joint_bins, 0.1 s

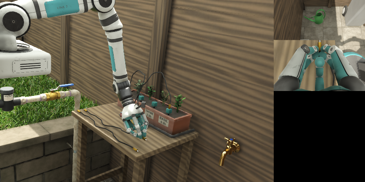R joints 10 67 99 -84 39 -58, 531 -247 857, 0 -64 -77, -59 62 -52, 14, tips 0 -17 148, 17 -4 149, 6 3 141, 13 -17 93, -5 -5 141. Torso joints 865. Camera -270 -1042 1432, 65 69 -31, 75 -66 10

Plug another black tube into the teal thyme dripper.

128 128 128 128 128 128 26 128 129 127 128 128 128 128 128 128 128 128 128 128 128 128 128
